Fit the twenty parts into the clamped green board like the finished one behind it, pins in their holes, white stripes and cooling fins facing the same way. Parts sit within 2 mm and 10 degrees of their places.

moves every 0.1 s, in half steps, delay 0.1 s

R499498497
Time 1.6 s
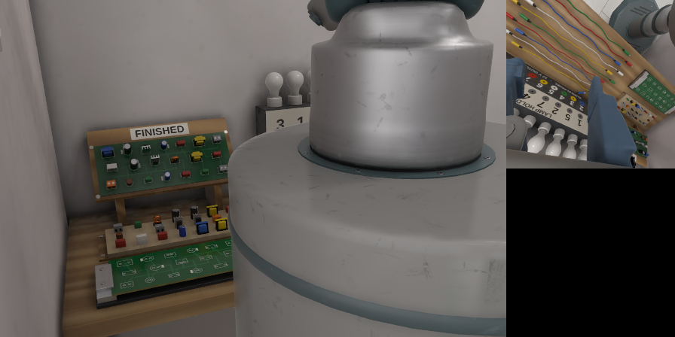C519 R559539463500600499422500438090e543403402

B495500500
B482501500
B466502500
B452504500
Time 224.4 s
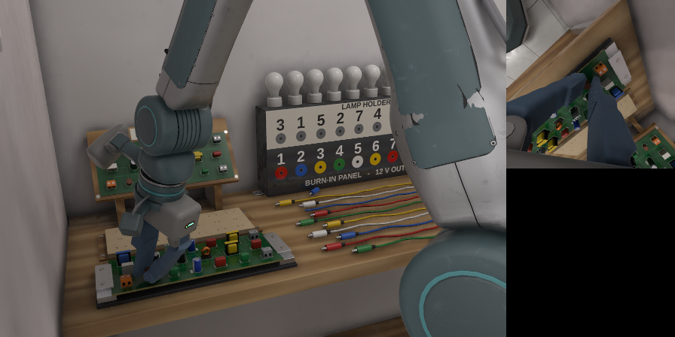C519 R453596404472594520423466554010e517461352

R503508499
R501506498
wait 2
R501500498
R501496498
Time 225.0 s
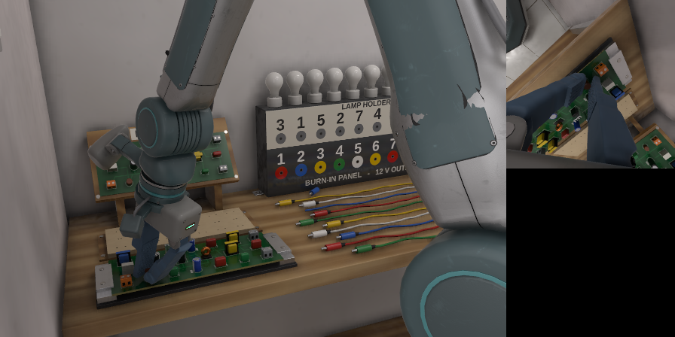C519 R454596404472594520423465554010e517462353

hold
hold
R501500498
R501504498
hold
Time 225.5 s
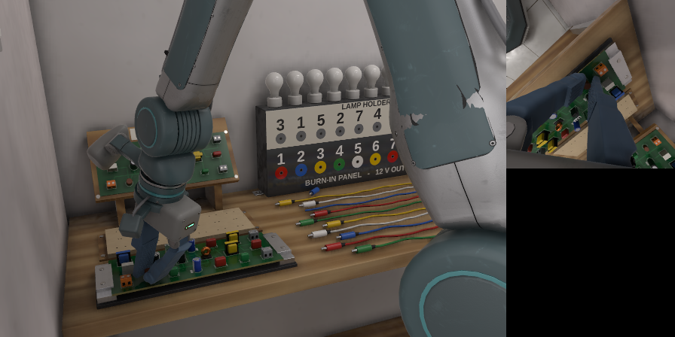C519 R453596404472594520423466554010e517462353

hold
R503500499
R503496499
hold
R501496498
R501500498
R501504498
hold
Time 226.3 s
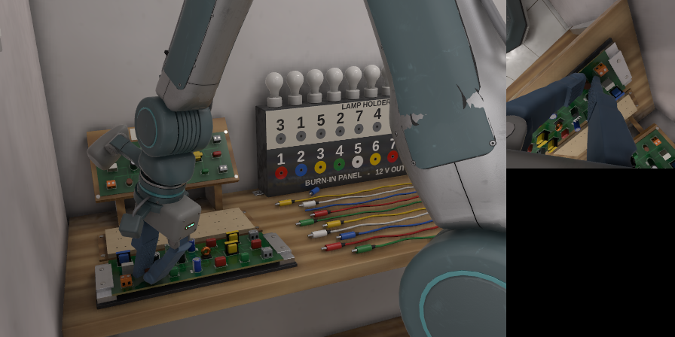C519 R453596404472594520423466554010e517461353

hold
R501498498
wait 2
R501502498
R501504498
hold
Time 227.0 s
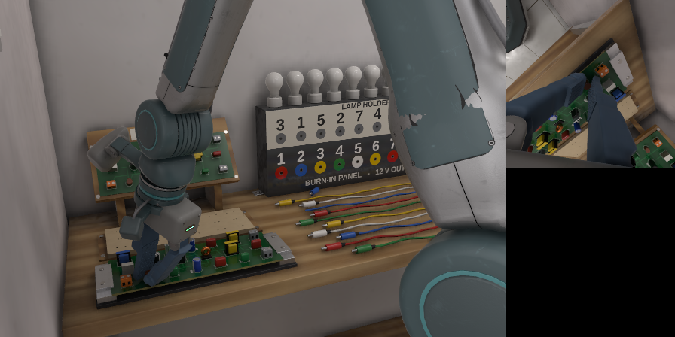C519 R454597404472594520423466554010e516462353

hold
R503500499500500500504
hold
hold
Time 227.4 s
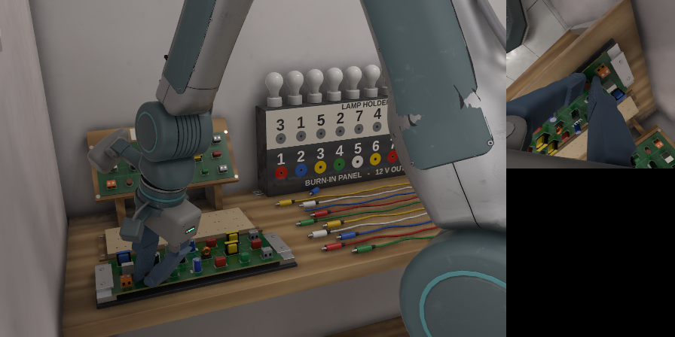C519 R454598404472594520423466554014e516462353

hold
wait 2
R501488498
R504474500
R522454506496500495500
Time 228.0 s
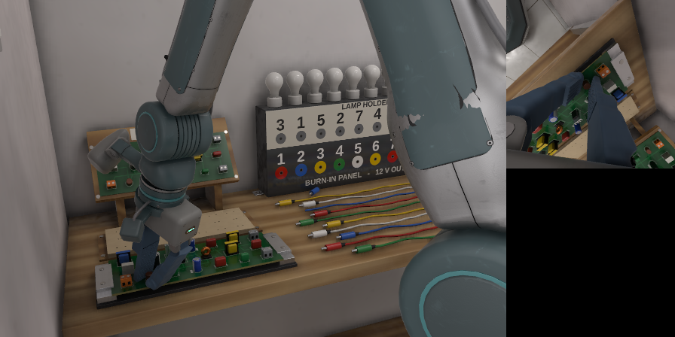C519 R454597404472594519423466554014e516462353

R547440511491500488540
R573428517486500480540
R591424519483500474540
R599426521480500470540
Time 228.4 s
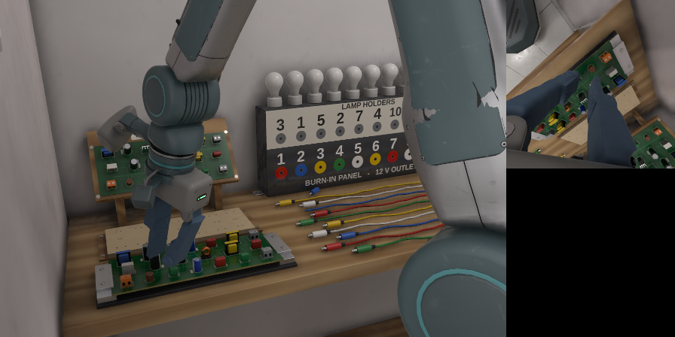C519 R461587406479597514421474555030e524459349

R595434521482500471537
R576452517485500478500
R554468511490500482500
R529484506
